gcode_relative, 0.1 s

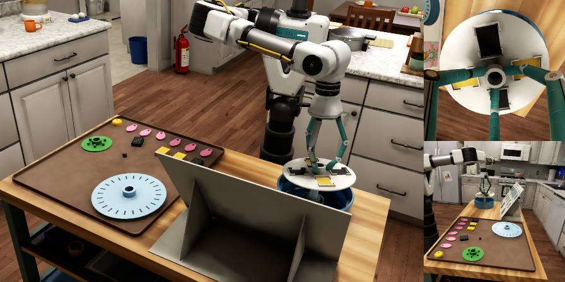R 497 221 147, 9 10 -99, -97 25 -6, 29, tips 0 -20 198, 18 11 199, -18 11 199. Base. Camera 1444 299 728, -80 -33 -50, -41 91 5

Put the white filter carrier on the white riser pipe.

G91 G1 X0.2 Y0.2 Z-1.6 A-0.5 B0.3 C0.0 S14.2
